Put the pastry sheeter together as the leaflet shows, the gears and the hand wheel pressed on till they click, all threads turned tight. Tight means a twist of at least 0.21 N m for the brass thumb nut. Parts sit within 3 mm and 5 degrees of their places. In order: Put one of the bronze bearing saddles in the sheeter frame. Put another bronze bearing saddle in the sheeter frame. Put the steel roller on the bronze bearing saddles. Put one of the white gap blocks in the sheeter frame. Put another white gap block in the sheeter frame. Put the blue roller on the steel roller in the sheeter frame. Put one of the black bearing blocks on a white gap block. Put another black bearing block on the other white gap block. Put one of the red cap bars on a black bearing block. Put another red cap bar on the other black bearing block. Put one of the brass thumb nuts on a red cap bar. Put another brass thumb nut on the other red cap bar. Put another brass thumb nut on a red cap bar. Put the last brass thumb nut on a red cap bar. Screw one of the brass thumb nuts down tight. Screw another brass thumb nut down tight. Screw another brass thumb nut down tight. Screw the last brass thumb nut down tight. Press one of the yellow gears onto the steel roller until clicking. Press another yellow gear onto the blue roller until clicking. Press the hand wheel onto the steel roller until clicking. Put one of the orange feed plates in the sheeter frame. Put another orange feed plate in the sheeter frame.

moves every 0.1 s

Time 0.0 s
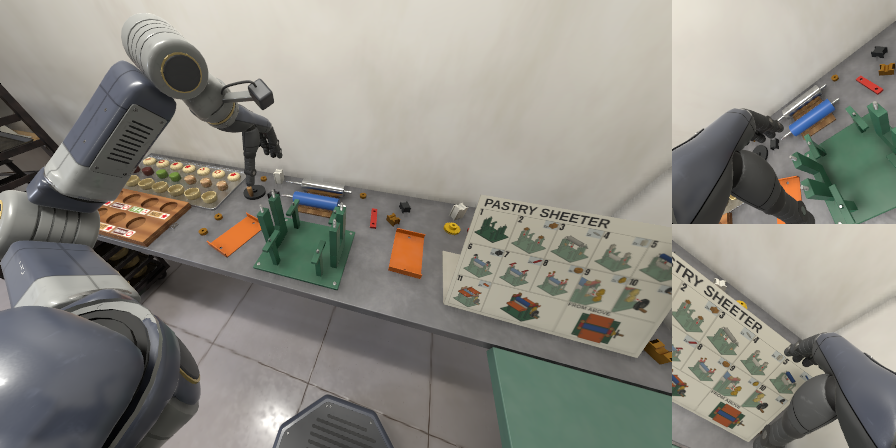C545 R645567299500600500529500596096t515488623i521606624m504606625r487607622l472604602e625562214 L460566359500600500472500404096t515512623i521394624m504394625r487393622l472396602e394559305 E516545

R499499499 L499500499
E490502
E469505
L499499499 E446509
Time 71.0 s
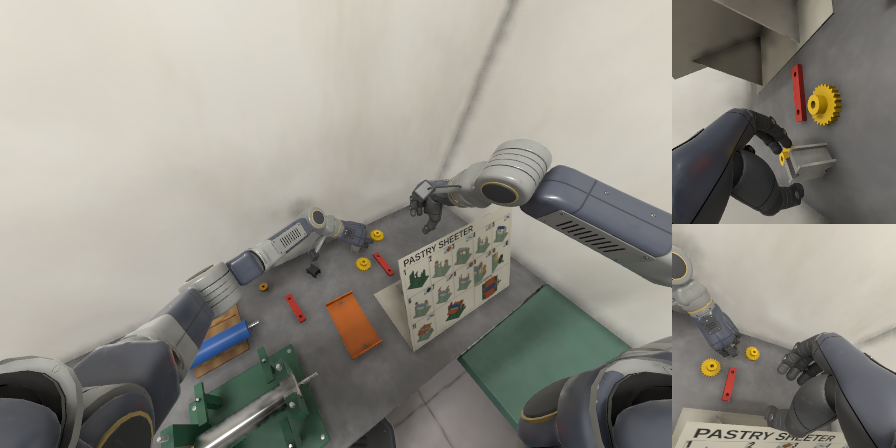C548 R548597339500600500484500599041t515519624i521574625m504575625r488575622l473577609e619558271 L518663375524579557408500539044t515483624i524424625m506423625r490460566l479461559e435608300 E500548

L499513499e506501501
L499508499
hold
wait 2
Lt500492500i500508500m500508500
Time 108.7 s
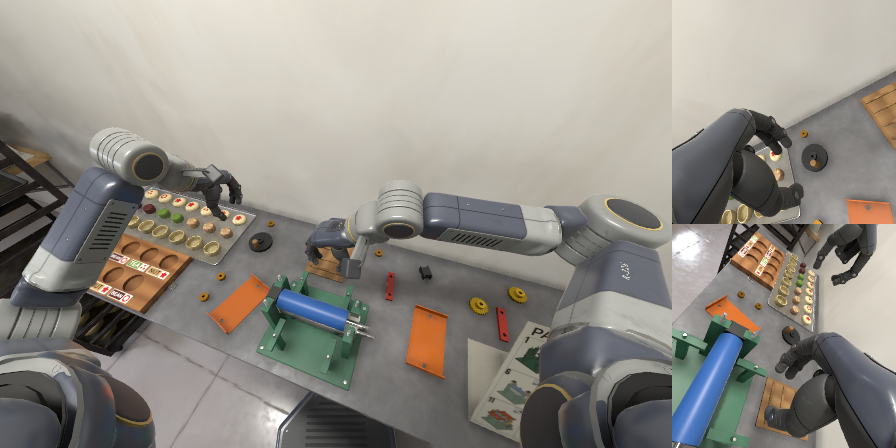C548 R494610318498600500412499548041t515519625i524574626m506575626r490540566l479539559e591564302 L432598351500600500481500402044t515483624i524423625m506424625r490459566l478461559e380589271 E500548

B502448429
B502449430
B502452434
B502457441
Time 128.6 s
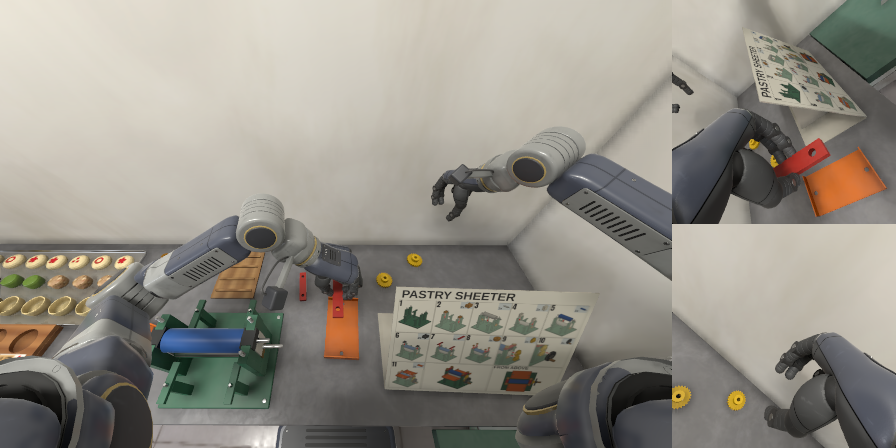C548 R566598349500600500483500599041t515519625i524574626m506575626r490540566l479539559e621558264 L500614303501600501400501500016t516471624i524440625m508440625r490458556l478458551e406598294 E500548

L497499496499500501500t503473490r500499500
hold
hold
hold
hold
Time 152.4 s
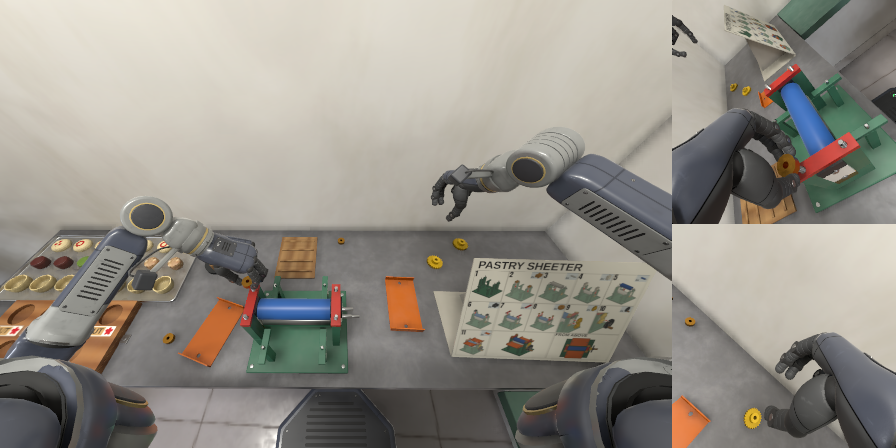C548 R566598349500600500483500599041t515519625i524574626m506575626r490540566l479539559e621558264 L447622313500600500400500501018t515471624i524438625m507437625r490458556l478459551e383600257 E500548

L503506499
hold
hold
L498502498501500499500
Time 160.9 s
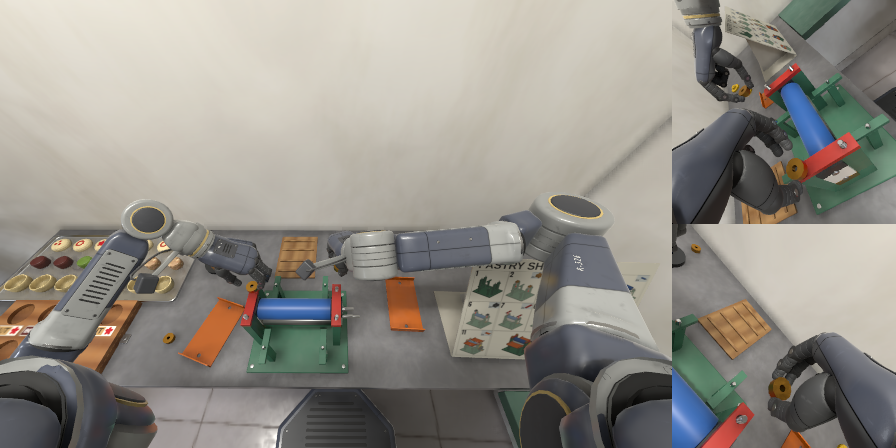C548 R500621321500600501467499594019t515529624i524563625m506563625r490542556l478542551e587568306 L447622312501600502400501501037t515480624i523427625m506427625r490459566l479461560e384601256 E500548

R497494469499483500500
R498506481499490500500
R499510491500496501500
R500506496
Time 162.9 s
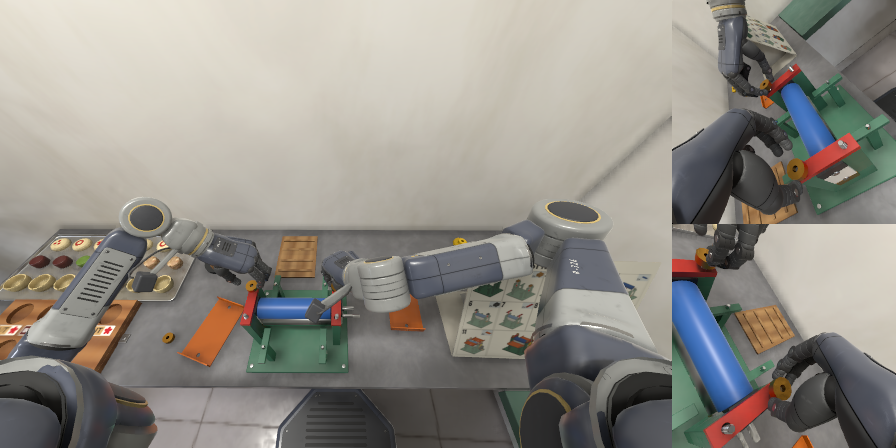C548 R499626312502600503450499587019t515529624i524563625m506563625r490542556l478542551e588570306 L447619312501600502400501501038t515480624i523427625m506426625r490459566l479461560e383600257 E500548

Rt500499500i500501500m500501500r500499500 L492480508500491500500m500497500
Rt500498500i500502500m500502500r500499500 L485487515500484500500
Rt500497500i500503500m500503500 L478501521500477500500
R500499499t500496500i500504500m500504500 L474514525500472500500
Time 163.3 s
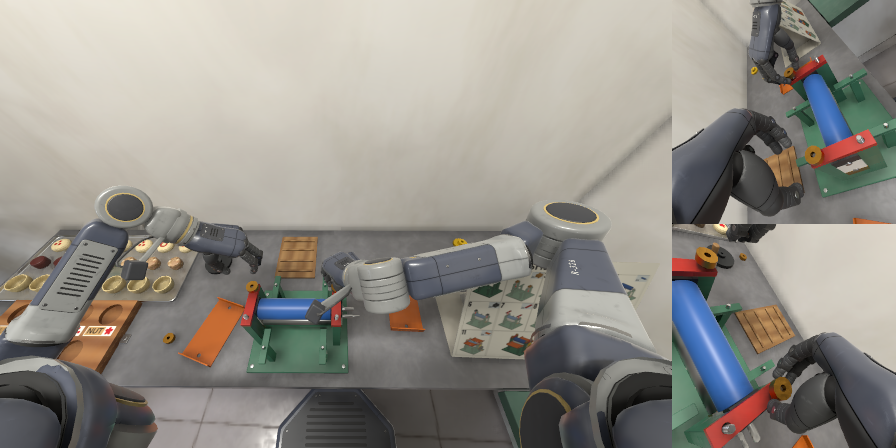C548 R499628312502600502450499587024t515526624i525565625m506565625r490542556l478542551e588571305 L441615319500600501402501479043t515482624i523423625m506423625r490459566l479461560e382598256 E500548

R500494499t500493500i500508500m500508500r500499504l500499501 L471521528500469500500e504512482
R500488498t500495500l501498505 L470523529500468500500e504510485
R501486498t500497500i499504500r500499507l500499504 L470523529500467500500e506510489
R501486499l500499503 L470522530501467500500e507511493
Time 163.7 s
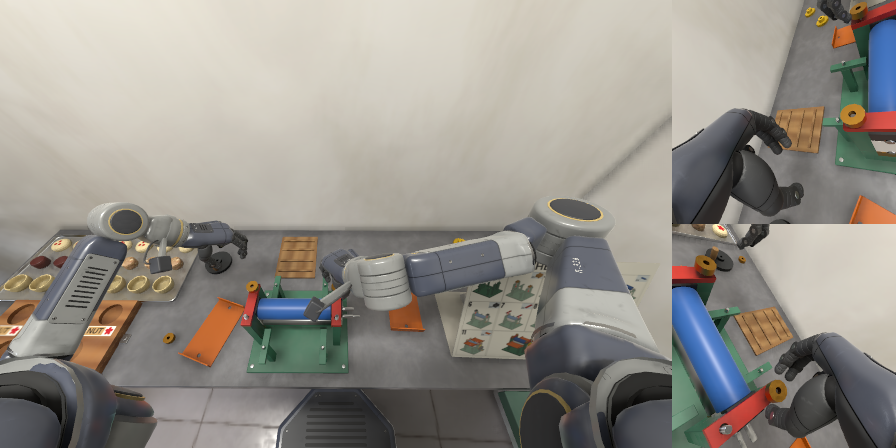C548 R499624312502600503451499587037t515521624i524573625m506573625r490540561l479540555e588569306 L428625332500600500423501436044t515482624i523423625m506423625r490459566l479461560e384603249 E500548

R501491499r500500504l500500502 L470522530501467500500
L470523530500467500500
Rr500500502l500500502 L470523530500468501500
L470523530500468501500
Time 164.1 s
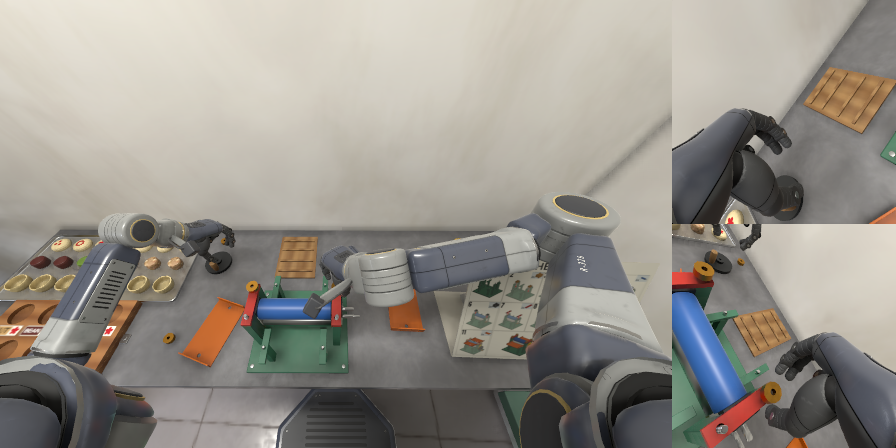C548 R499621312502600502450499587038t515520624i524572625m506573625r490540565l478540557e588568306 L414635345500600500463500407044t515482624i523423625m506423625r490459566l479461560e387608250 E500548

Rl500500502 L470522530500467501500e507506514
L471522530501467501500e507505518
L471522530501468501500e509505522
Rl501499501 L472521529500469500500e510503526
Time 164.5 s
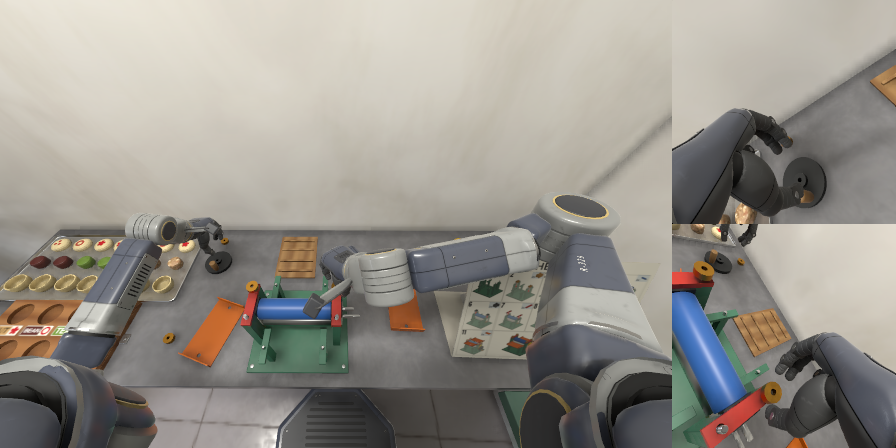C548 R499621312502600502450499587038t515520624i524572625m506573625r490540566l478540559e588568306 L401645359500600500512500401044t515482624i523423625m506423625r490459566l479461560e391610257 E500548

L475519526500472500500e509500527
L479516524501476501500e509498526
L486515526501483501500e508495528
L493514528501490501500
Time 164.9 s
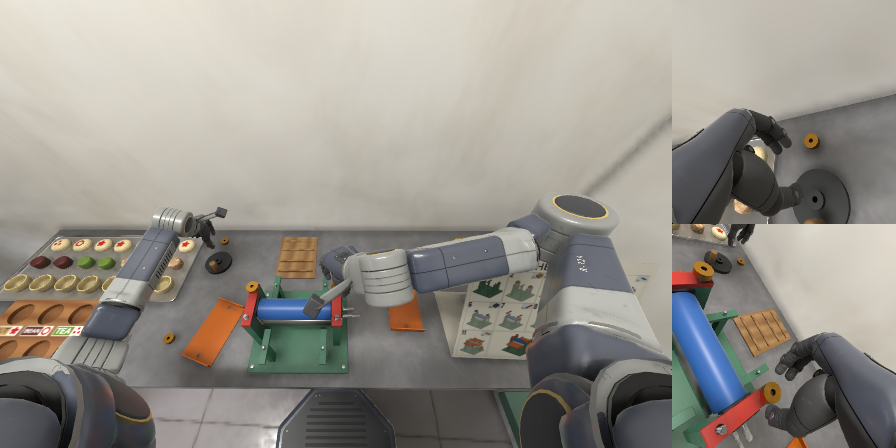C548 R499621312502600502451499587038t515520624i524572625m506573625r490540566l479539560e588568306 L391654370501600500545499411044t515482624i523423625m506423625r490459566l479461560e394609268 E500548

L498514530500495501500
L501514530
L502516521
L502515511
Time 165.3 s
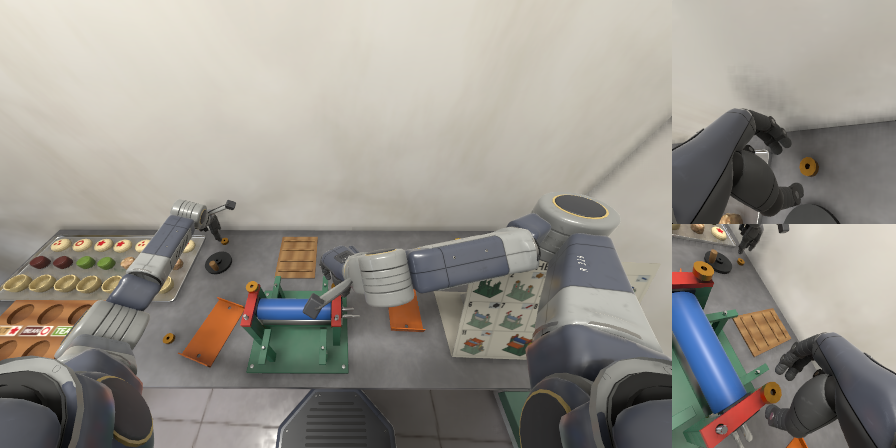C548 R499621312502600502450499587038t515520624i524572625m506573625r490540566l479539560e588568306 L390661382500600499549499413044t515482624i523423625m506423625r490459566l479461560e399605280 E500548

L501509504
L501502500
hold
hold
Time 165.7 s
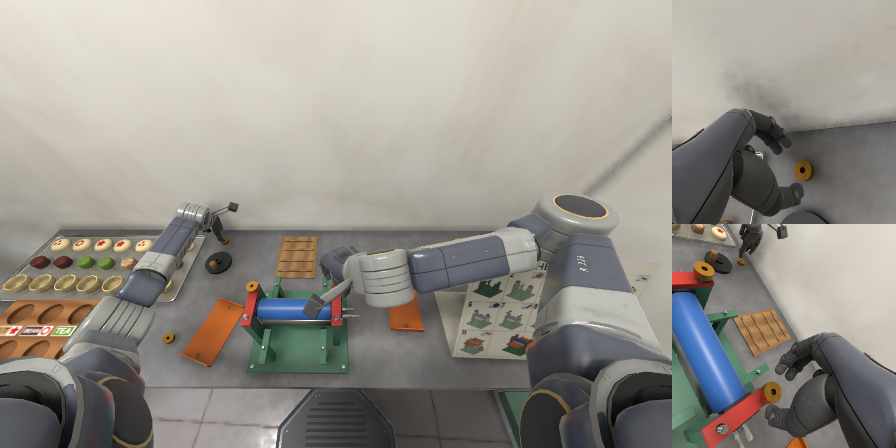C548 R499621312502600502450499587038t515520624i524572625m506573625r490540566l479539560e588568306 L390663383500600500549500413044t515482624i523423625m506423625r490459566l479461560e400606281 E500548

L501506499
L501513499
L501517499501500500500
L501517500
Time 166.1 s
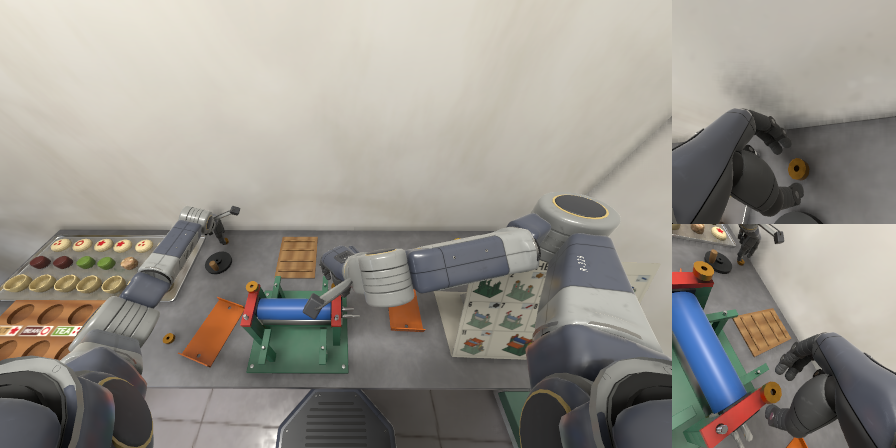C548 R499621312502600502450499587038t515520624i524572625m506573625r490540566l479539560e588568306 L391667384500600500549500413044t515482624i523423625m506423625r490459566l479461560e401607282 E500548

L501515500
L501511499
L501506498
hold
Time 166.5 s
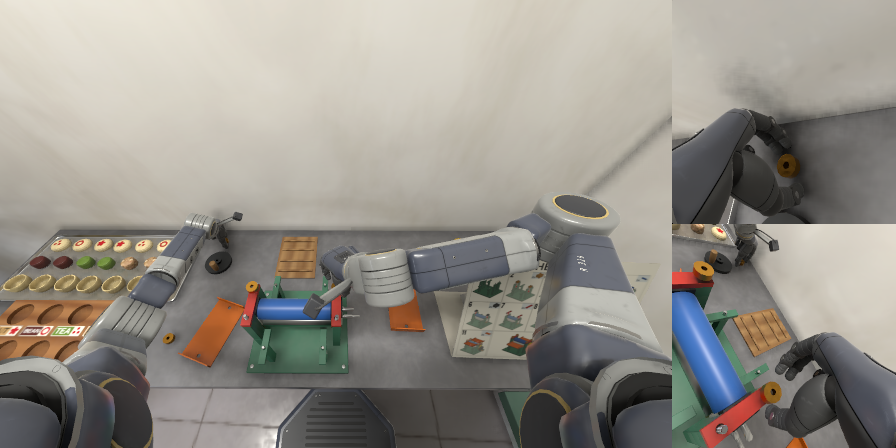C548 R499621312502600502450499587038t515520624i524572625m506573625r490540566l479539560e588568306 L391674384500600500549500413044t515482624i523423625m506423625r490459566l479461560e403608282 E500548

L501499499
hold
Lt500496500i500504500m500504500
Lt500488500i500511500m500512500
Li500511500m500512500
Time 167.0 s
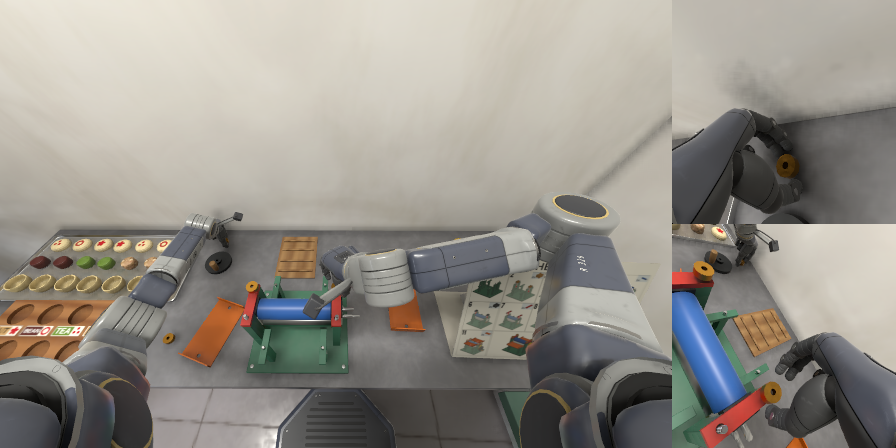C548 R499621312502600502450499587038t515520624i524572625m506573625r490540566l479539560e588568306 L391674384500600501549500413030t515476624i524430625m506430626r490459566l479461560e403608282 E500548

Lt500490500i500511500m500512500
Lt500491500i500511500m500505500
Lt500498500i500501500m500502499
Lt501487496i499503498m500507496r500500497l500500498
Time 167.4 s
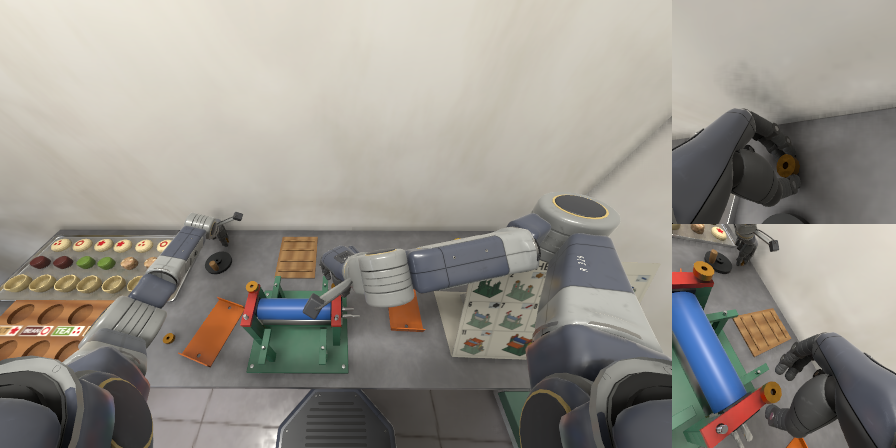C548 R499621312502600502450499587038t515520624i524572625m506573625r490540566l479539560e588568306 L391674384500600501549500413020t514472625i524437626m506435626r490459566l479461560e403608282 E500548

Lt503482493i498505497m499509495
R501499499 L501498499l501500497
R501493499 L500489498t502481494i499510498m499512496r500500497l501500497e495495500
R501486499 L499480496
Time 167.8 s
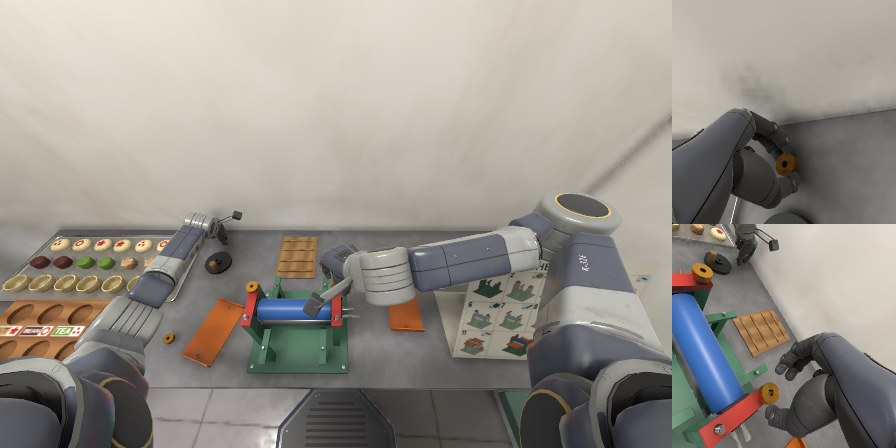C548 R499620312502600502450499587038t515520624i524572625m506573625r490540566l479539560e588567306 L390671383500600500549500413018t516470623i523437625m506436625r490459562l479461556e402608282 E500548

R500481498 L495478490t500482495i499510497r500500497l500500498
R500479498e497486501 L491481482500501500500t500480494m500512496r500500497l500500498
R500481499 L489482475500502500500t501477492i498510496m500513495l500500498
R501485499 L491482472500503500500t502474490i499511496m500514494r500500497l500499498
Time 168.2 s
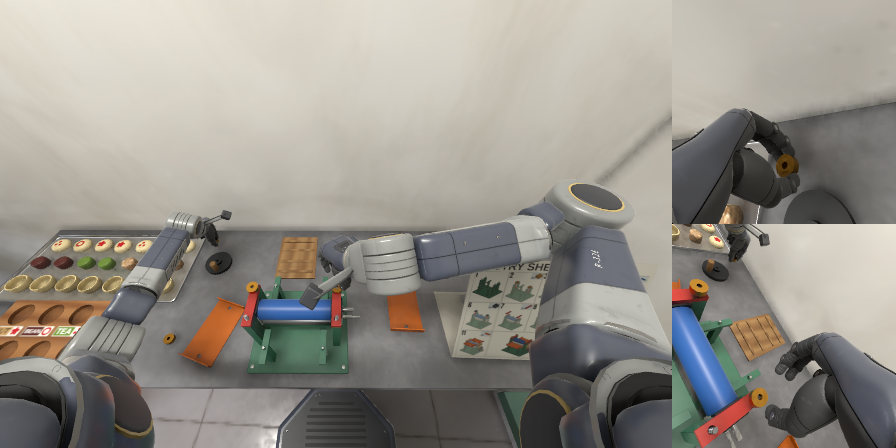C548 R498613312502600503450499587038t515520624i524572625m506573625r490540566l479539560e588562306 L387665377500600501548501412018t515471624i523438625m506437626r491460560l479461554e397609274 E500548

R501492499 L504483476500509500500t502473490m500515493l500499498
R501497499 L519482481500516500500r499499498
L532480484500522500500i498511496l500499498e491500484
L539478485499526500500
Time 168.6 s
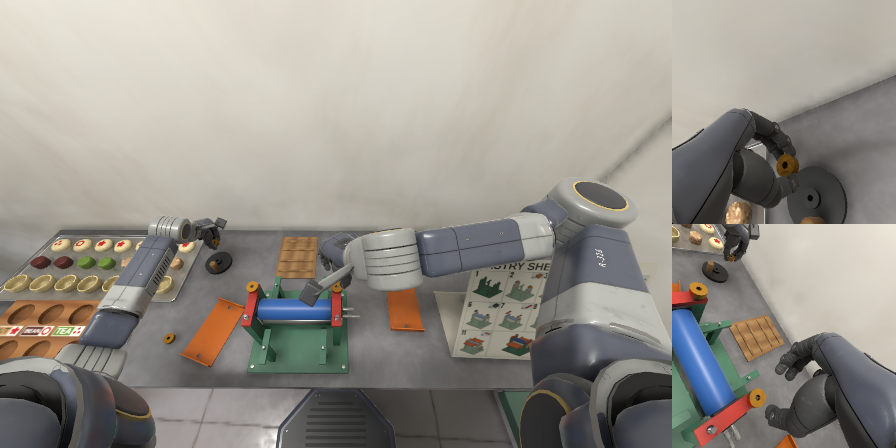C548 R499610312502600502450499587038t515520624i524572625m506573625r490540566l479539560e588561306 L396655367500600501523501403018t515471624i524439625m507436626r490459557l478459552e394611264 E500548

L544476484499529500500r500499499l500499499
L548473482500532500500
L550473481500533500500e491491498
L550473482500533500500t503472490r500499499e490488504
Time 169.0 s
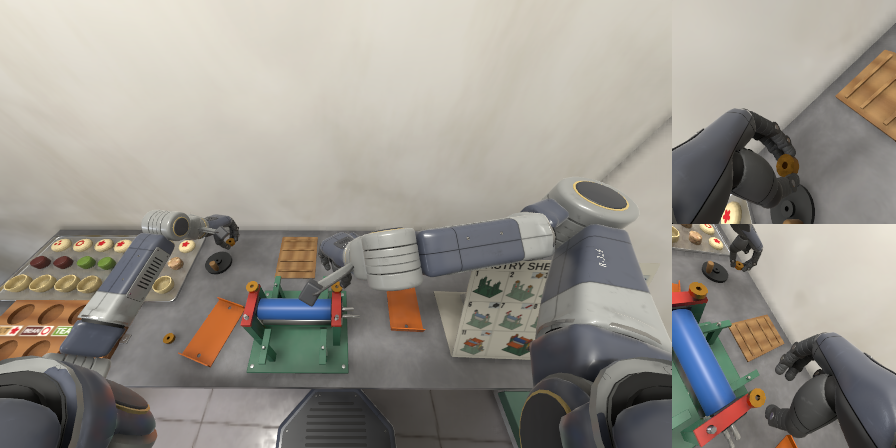C548 R499610312502600502450499587038t515520624i524572625m506573625r490540566l479539560e588561307 L413646361500600501482501402018t515471624i524439625m507436626r490458556l478459551e390609260 E500548

L550473482499533499500e492487509
L550473482499533499500e495487514
L550472482500533500500e496486519
L550473482500533500500e498485523
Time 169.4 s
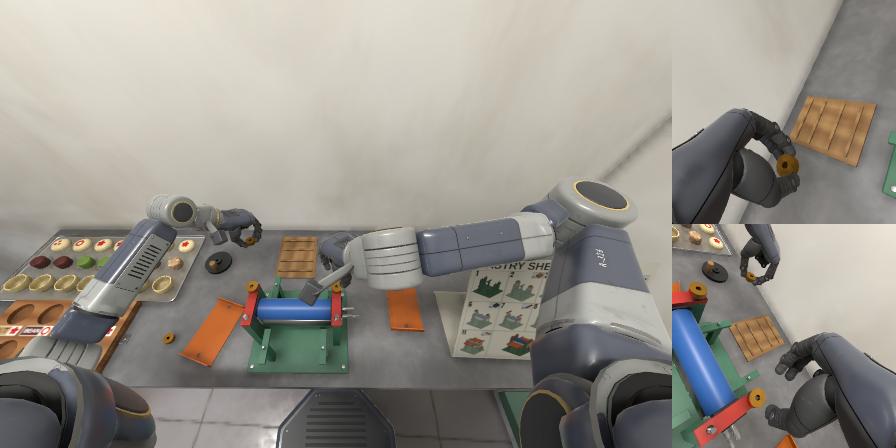C548 R499610312502600502450499587038t515520624i524572625m506573625r490540566l479539560e588561306 L437633352500600501433500426018t515470624i524438625m507436626r490457556l478458551e388603265 E500548

L550473482499533500500
L550473482499533499500
L548473482500532499500
L546475483500530500500
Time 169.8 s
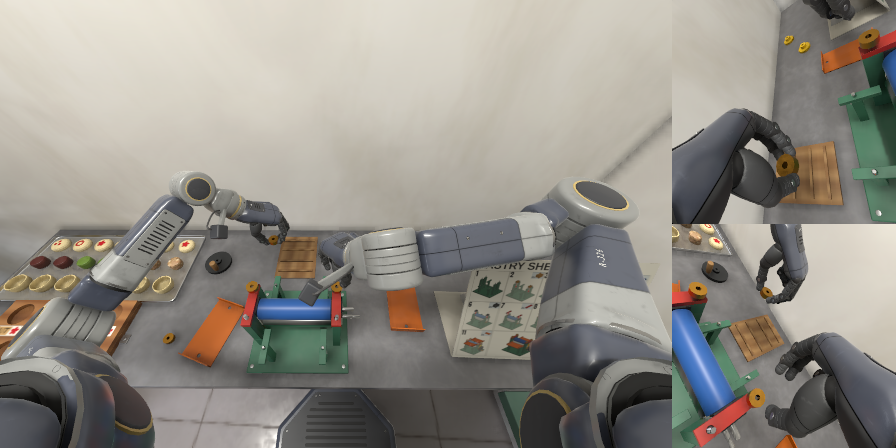C548 R499610312502600502450499587038t515520624i524572625m506573625r490540566l479539560e588561306 L458622344500600501406500467018t515470624i524438625m507436626r490457556l478458551e390597277 E500548

L540478485500526500500e512483532
L534482487500522500500e512484528
L526485490499517499500t504473490m498516493
L519489493499513499500
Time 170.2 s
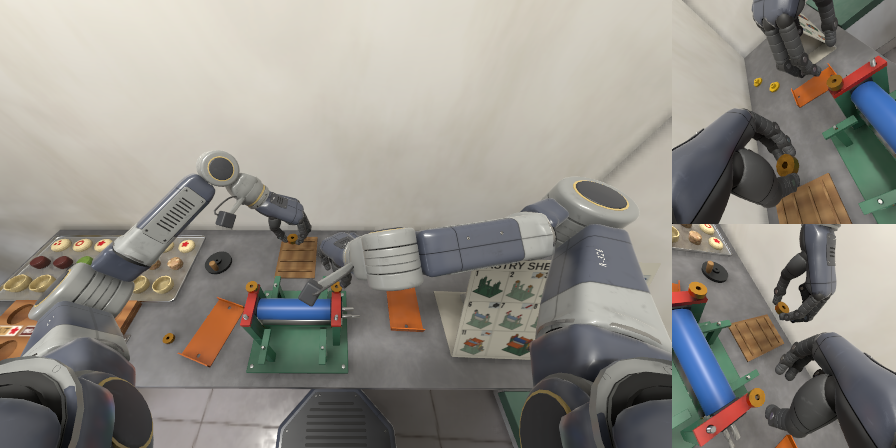C548 R498610312502600502450499587038t515520624i524572625m506573625r490540566l479539560e587561306 L470615339500600500400500495018t515470624i524438625m507436626r490457556l478458551e395590289 E500548

L510494495500507500500
hold
hold
hold
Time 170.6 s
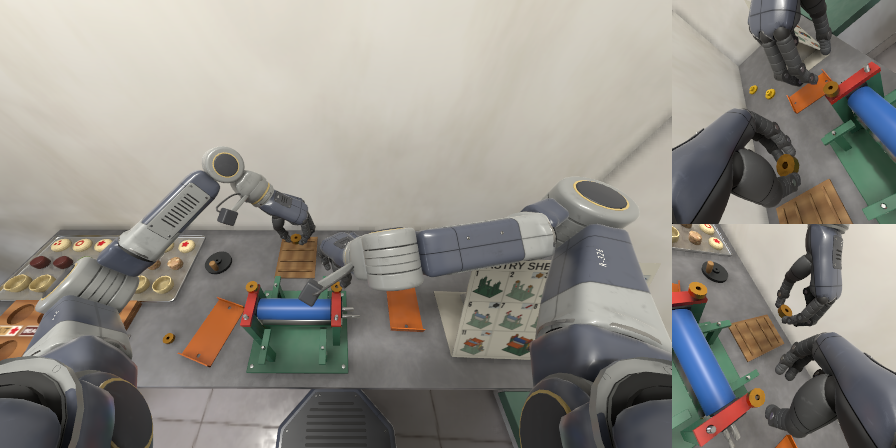C548 R499610312502600502450499587038t515520624i524572625m506573625r490540566l479539560e587561306 L473613338500600500400500501017t516471624i524438625m506437626r490457556l478458551e396589291 E500548

hold
B499501500
B493504500
B483510500
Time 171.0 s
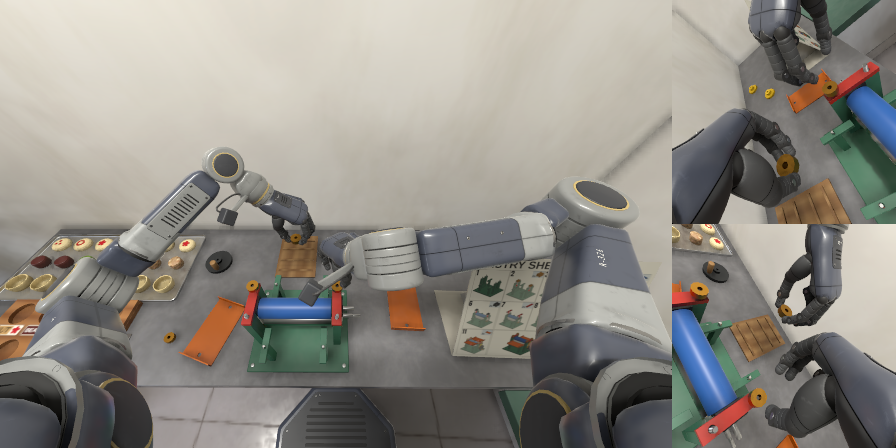C548 R498610311502600502451499587038t515520624i524572625m506573625r490540566l479539560e587561306 L472614338500600500400500501017t516471624i524438625m506437626r490457556l478458551e396589291 E500548

B470517499
B460523499
Lt502475491i498509498m499514494 B452528499
Lt501480493i498506498m499512495 B448530499
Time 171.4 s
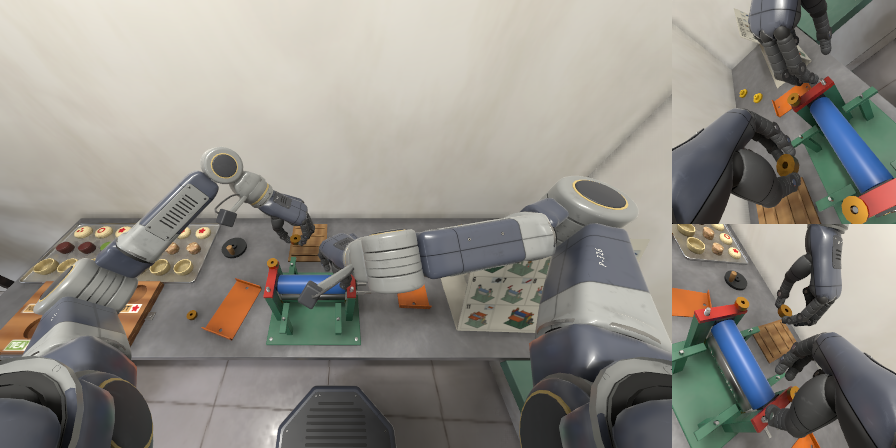C548 R498610311502600503450499587038t515520624i524572625m506573625r490540566l479539560e588561309 L473613338500600500400500501018t516470624i524438625m506437626r490457556l478458551e397590294 E500548

B448530499
B452528499
B458525499
B467519499
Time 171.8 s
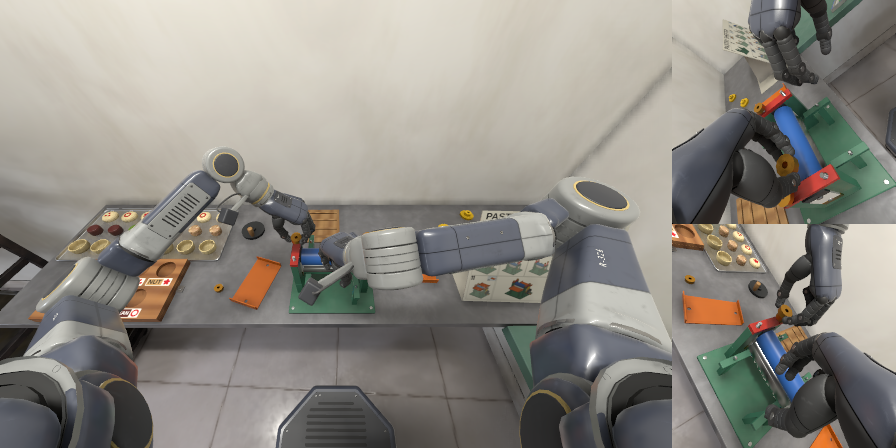C548 R499610312502600503451499587038t515520624i524572625m506573625r490540566l479539560e589561309 L473613339500600500400500501018t516470624i523437625m505437626r490457556l478458551e398590294 E500548

B478513500
Lt500481494i499508498 B490506500
R503500502500500500500
hold
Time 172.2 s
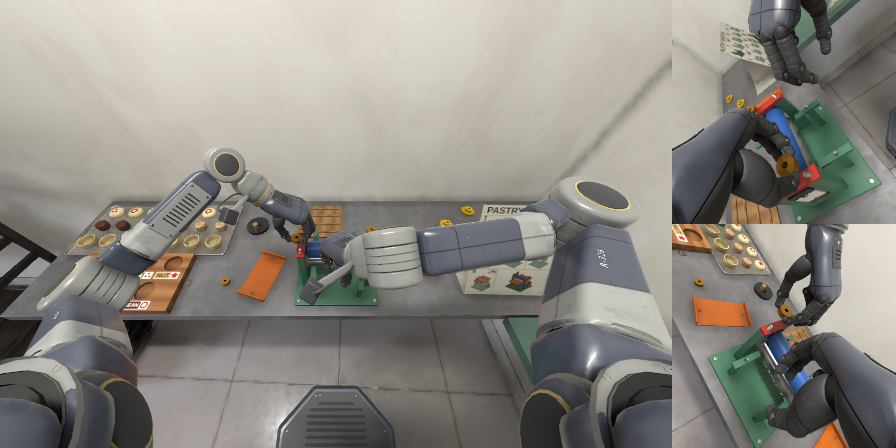C548 R499610312502600503451499587038t515520624i524572625m506573625r490540566l479539560e588561307 L473614339500600500400500501018t516471624i523437625m505437626r490457556l478458551e397590292 E500548

hold
hold
hold
hold
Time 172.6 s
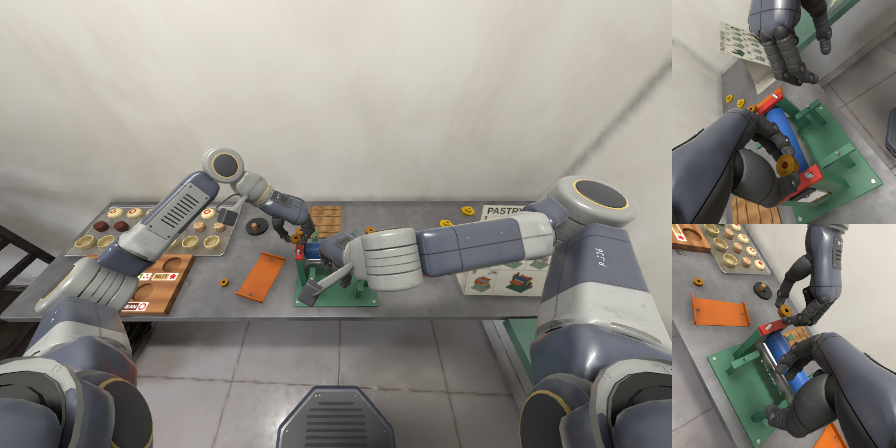C548 R499610311502600503450499587038t515520624i524572625m506573625r490540566l479539560e587561307 L473613338500600500400500501018t516471624i523437625m505437626r490457556l478458551e396590291 E500548

hold
Lt499481494
hold
hold
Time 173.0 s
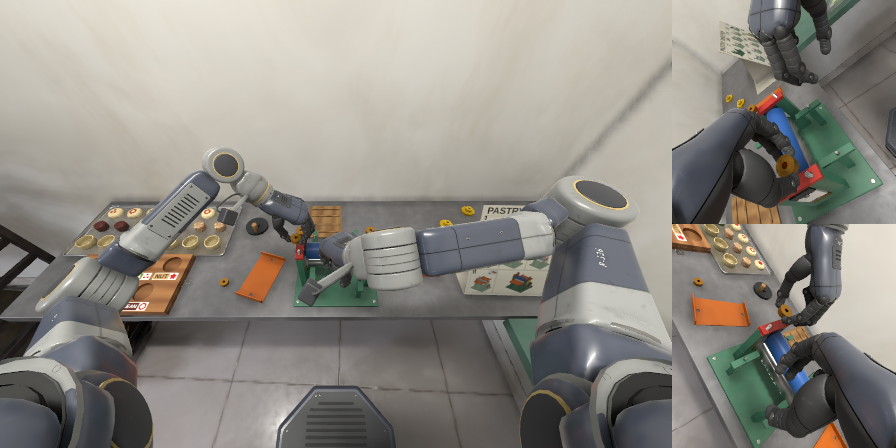C548 R498610312502600503451499587038t515520624i524572625m506573625r490540566l479539560e587561306 L473614338500600500400500501018t514471624i523438625m505437626r490457556l478458551e396590291 E500548

L500506499502500500500
L500515499503499500500
L500519500503499500500
L500519500
